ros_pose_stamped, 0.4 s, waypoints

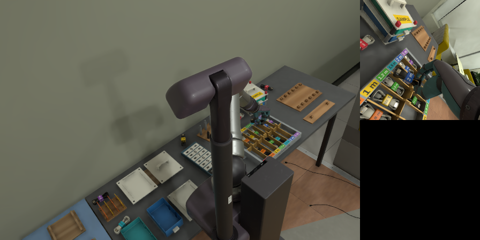R 354 -562 124, -23 -4 -97, 7 -100 2, 22, tips 15 29 124, 24 67 125, 6 66 125, -10 42 56, -22 42 51. Base. Camera -400 479 1298, 63 -41 -66, -63 -77 -12
pose: {position: {x: 0.3539, y: -0.5624, z: 0.1240}, orientation: {x: 0.992, y: 0.033, z: -0.117, w: 0.015}}
gripper: {position: 0.0219}
thumb: {thumb_x: 0.0154, thumb_y: 0.0294, thumb_z: 0.1239}
index: {index_x: 0.0238, index_y: 0.0666, index_z: 0.1252}
middle: {middle_x: 0.0060, middle_y: 0.0660, middle_z: 0.1247}
ring: {ring_x: -0.0104, ring_y: 0.0423, ring_z: 0.0562}
little: {little_x: -0.0219, little_y: 0.0416, little_z: 0.0506}
base: {forward: 0.0000, left: 0.0000, turn_left: 0.000}

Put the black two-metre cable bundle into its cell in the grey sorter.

pose: {position: {x: 0.2475, y: -0.6289, z: 0.1264}, orientation: {x: 0.976, y: -0.013, z: -0.216, w: 0.016}}
gripper: {position: 0.0077}
thumb: {thumb_x: 0.0187, thumb_y: 0.0545, thumb_z: 0.1149}
index: {index_x: 0.0215, index_y: 0.0528, index_z: 0.1211}
middle: {middle_x: 0.0060, middle_y: 0.0533, middle_z: 0.1199}
ring: {ring_x: -0.0106, ring_y: 0.0426, ring_z: 0.0560}
little: {little_x: -0.0215, little_y: 0.0416, little_z: 0.0505}
base: {forward: 0.0001, left: 0.0006, turn_left: 0.000}
